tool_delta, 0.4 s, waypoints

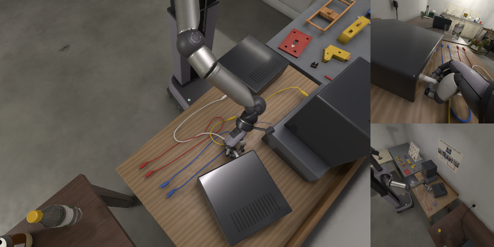R 177 756 195, 21 82 -53, -93 0 -36, 1, tips 12 29 89, 16 47 91, 5 38 53, -9 36 47. Base. Camera 1560, -1 92 40, 100 2 0

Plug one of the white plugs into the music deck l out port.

R495500498500500500499t505513494i503487492m500500500r500500500
